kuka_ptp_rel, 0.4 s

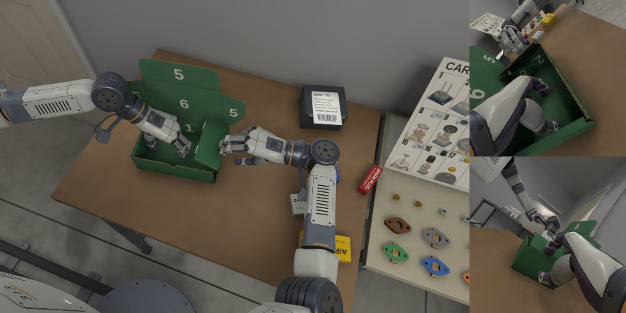R joints 39 35 -31 67 131 -89 -88, 532 -158 869, -11 75 -65, -9 65 76, 44, tips 15 18 124, 24 76 125, 7 77 125, -10 40 66, -22 39 59. L joints 64 33 -75 95 85 -57 -29, 517 20 817, 1 -1 -100, -13 99 -2, 64, tips 15 -6 124, 24 -86 126, 6 -84 125, -10 -41 65, -21 -39 58. Torso joints 633. Camera 189 -283 1513, 47 16 -87, 34 -94 1

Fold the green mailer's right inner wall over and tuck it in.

R: PTP_REL {A1 5.90, A2 2.83, A3 -8.14, A4 11.74, A5 -11.05, A6 7.73, A7 11.93}
R: GRIP(42.9)
R: SET_middle({middle_x -0.2, middle_y -1.1, middle_z -0.1})
L: GRIP(62.0)
